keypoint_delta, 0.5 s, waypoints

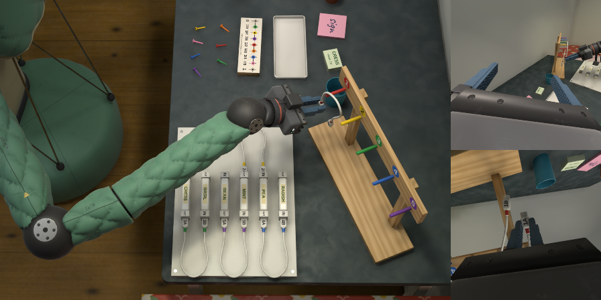R 182 1531 854, 83 42 36, -39 -3 92, 15. L 120 1375 1298, 70 8 -71, -69 35 -63, 110. Camera 1702, -2 90 43, 100 3 0

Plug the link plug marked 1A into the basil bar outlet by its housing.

R443424481474533515480538486 L500500500499500500499500500
